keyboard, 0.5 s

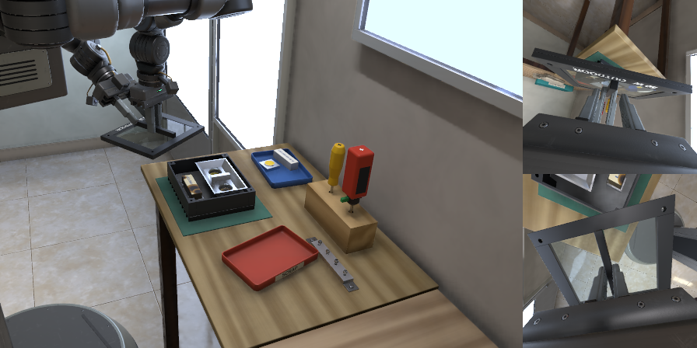R -248 540 1138, 0 100 0, -51 0 -86, 11. L -290 524 1162, 70 57 -42, 51 1 86, 36. Base. Camera 658, 3 50 86, 100 -6 0

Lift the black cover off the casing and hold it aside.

R> x11 L> d11 f10 s7
